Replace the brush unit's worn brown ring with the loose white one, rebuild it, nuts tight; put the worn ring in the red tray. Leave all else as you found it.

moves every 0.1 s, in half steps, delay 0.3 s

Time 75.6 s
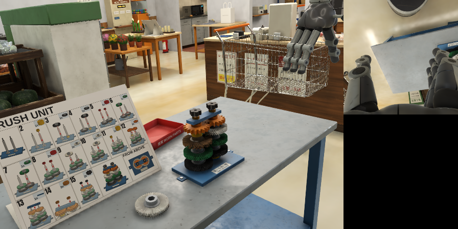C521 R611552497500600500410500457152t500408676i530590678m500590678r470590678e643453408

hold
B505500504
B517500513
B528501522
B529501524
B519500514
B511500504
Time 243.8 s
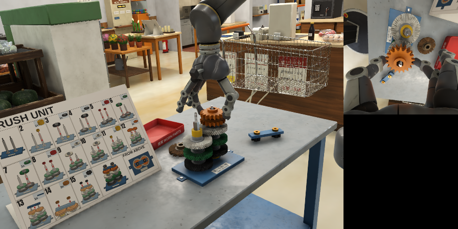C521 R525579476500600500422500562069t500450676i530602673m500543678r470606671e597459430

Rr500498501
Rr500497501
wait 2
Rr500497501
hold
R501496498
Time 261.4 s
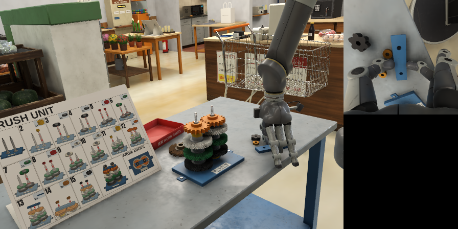C521 R576622488500600499510499401025t500474657i530604673m500523659r470616664e604465454

R502482494503500500500r500492505
R502478494510500500500t500505498m500494498r500492505
R501478496517500501500r500492505
R501478496517500501500r500492504
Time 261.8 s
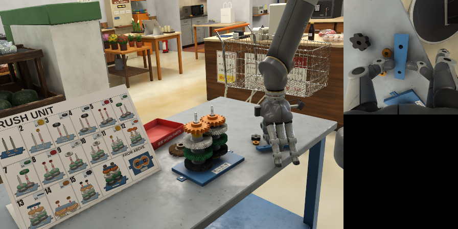C521 R577620487500600500510500401023t500475657i530602674m500521659r470608669e605463452

R500478497517500501500
R501480498520500501500
R500482497517500501500t500505498i500506496m500493498r500498501
hold
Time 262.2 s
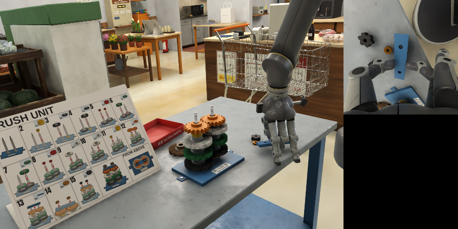C521 R577616486499600508510508401023t500475658i530602674m500521659r470600674e606459443

hold
R500500500
hold
hold
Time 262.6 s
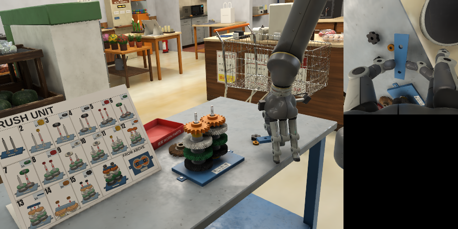C521 R577612486498598520510521403023t500475658i530602674m500521660r470595676e605457434

hold
hold
hold
hold
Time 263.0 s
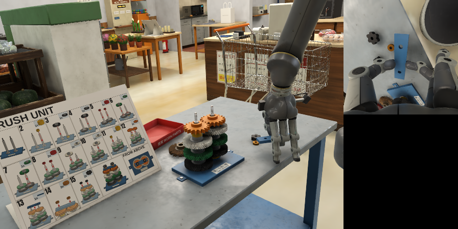C521 R577612486498598520510520403023t500475658i530603674m500521660r470595676e605457434

R485480496500496500500
R466458491500490500500
R453436485500482500500
R443426484500478500500
R439420483500478500500
R437420482500478500500
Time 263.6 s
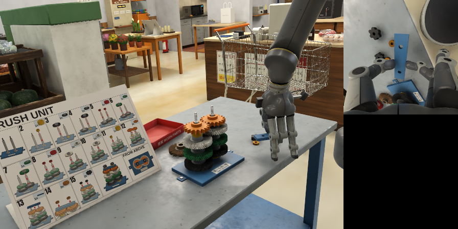C521 R573608485497598520514521403023t500475658i530603674m500521660r470595676e608455432

R436424481500478500500
R433426481500478500500
R426432480499478502500
R421442477497476500500
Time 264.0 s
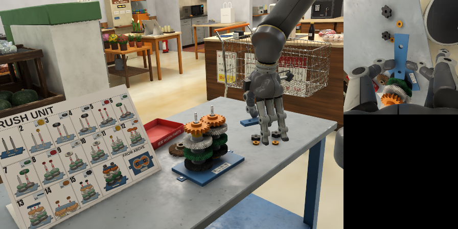C521 R560590481494598520530521407023t500475658i530603674m500521660r470595676e618452423

R414454476500476500500
R408464474500476500500
R406478472500476500500
R409488475500478500500
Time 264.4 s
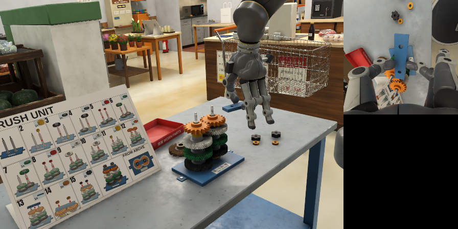C521 R547577477491598519543521412023t500475658i530603674m500521660r470595676e620451421

R427494479499484502500e458512507
R450498485500488503500
R475498493
hold
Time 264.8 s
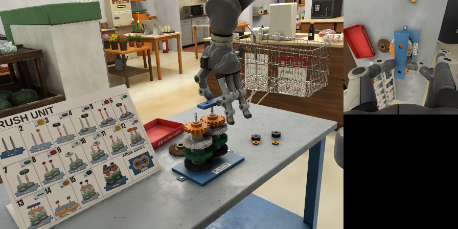C521 R524570470488598517560520423023t500475658i530603674m500521660r470595676e611453424

hold
hold
R502506501
R502512501500498500500
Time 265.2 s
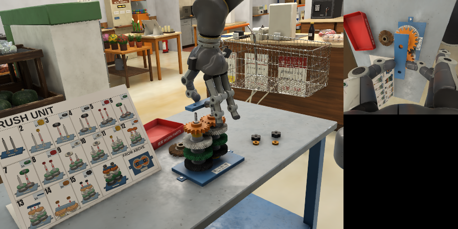C521 R517570468487598516564521426023t500475658i530603674m500521660r470595676e606455424

R500512500
R500510500
R500512500
R500510500
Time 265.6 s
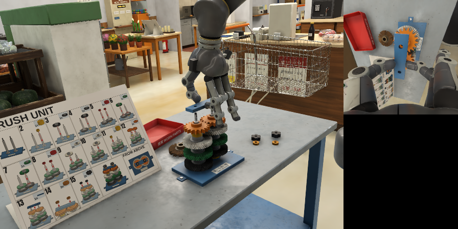C521 R517571468486598516565521427023t500475658i530603674m500521660r470595676e606455424

R501506498
hold
hold
hold
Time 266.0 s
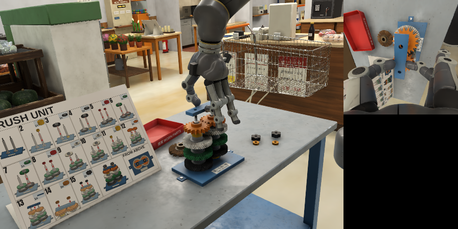C521 R517574468486598516565521427023t500475658i530603674m500521660r470595676e605455425

R500508500
R502516501
R502518501
R500516500
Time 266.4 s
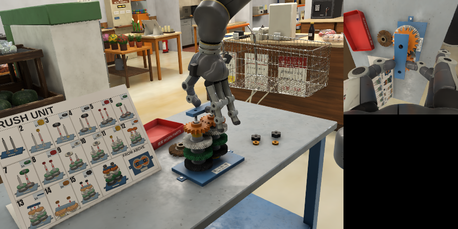C521 R517574468486598516565521427023t500475658i530603674m500521660r470595676e605455425

R500516500
R500516500
R500510500
hold
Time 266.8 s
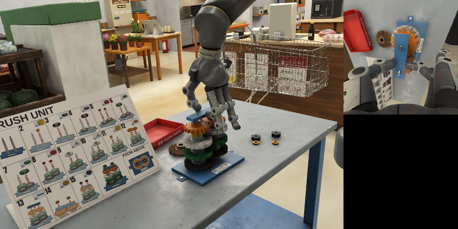C521 R517578468486598516565521427023t500475658i530603674m500521660r470595676e603456426

hold
Rt500504498i500504497m500494497
Rt500501499i500502499m500498499
Rt500499500i500501500m500501500
Rt500498500m500502500
Rt500496500m500504500
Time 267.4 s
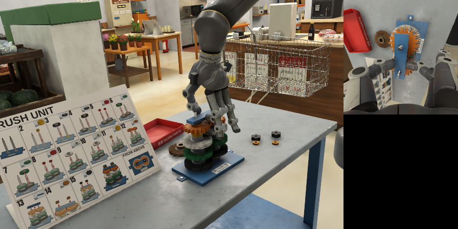C521 R517580468486598516565521427023t500475658i530602674m500521660r470595676e602456426

Rt500495500i500499500m500505500
Rt500492500i500511493m500508500r500515492
Ri500516489r500519489
Ri500517488r500519489
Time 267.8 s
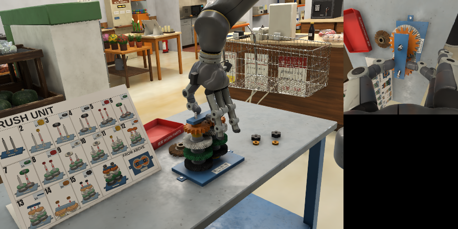C521 R517580468486598516565521427026t500474658i530603674m500523660r470595676e602456426

Rt500498500i500511491r500515489
Rm500501500r500512491
Ri500505496r500506495
Ri500505496r500508493
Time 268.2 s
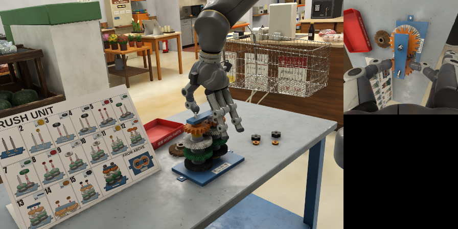C521 R517580468486598516565521427040t500467658i530614666m500530660r470609669e602456426

Rr500505496
Ri500503497
hold
R500496500
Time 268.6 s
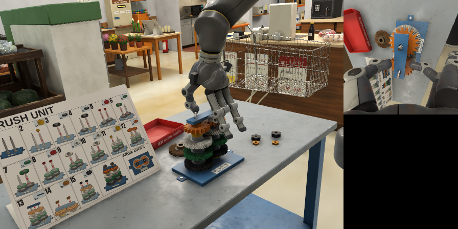C521 R517580468486598516565521427042t500466658i530622660m500531660r470622659e602456426

R500472500i500504497
R503444500
R508424499498504499500i500502498
R520420498498512499500
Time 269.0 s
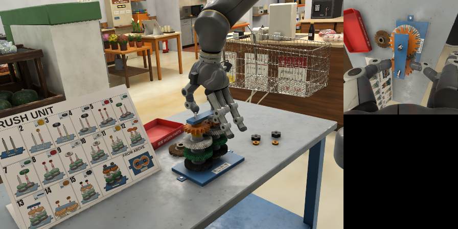C521 R517580468486598516565521427042t500466658i530622660m500531660r470624657e602456426

R552442493495534496500
R587472488493554496500
R605502495493568496500
R609522509491576495500
